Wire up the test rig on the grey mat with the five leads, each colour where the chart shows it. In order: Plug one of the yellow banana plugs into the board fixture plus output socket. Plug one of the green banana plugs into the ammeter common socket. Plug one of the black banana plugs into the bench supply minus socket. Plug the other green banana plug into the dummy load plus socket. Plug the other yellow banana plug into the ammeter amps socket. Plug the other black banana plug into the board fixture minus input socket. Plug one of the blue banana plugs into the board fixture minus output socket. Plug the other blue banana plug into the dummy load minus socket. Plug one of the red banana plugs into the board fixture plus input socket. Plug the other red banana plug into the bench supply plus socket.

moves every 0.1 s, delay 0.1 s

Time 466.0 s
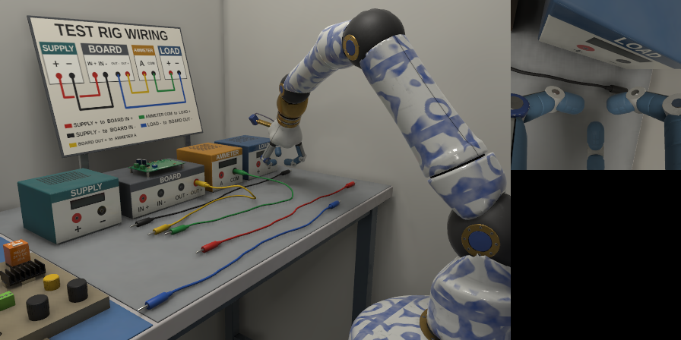C514 R515564541492583556581473551026t500479633i518510633m482510632e543489431

R512508515501523499500
R506508509500519500500
R502506505500513500500
R501503502
R500502501500502499500
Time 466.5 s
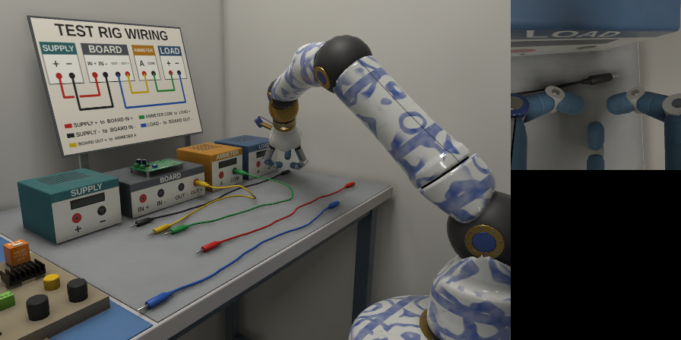C514 R519567546511583555593473523026t500479633i518510633m482510632e532499434

R500500500
hold
hold
hold
R499503503
R497506506
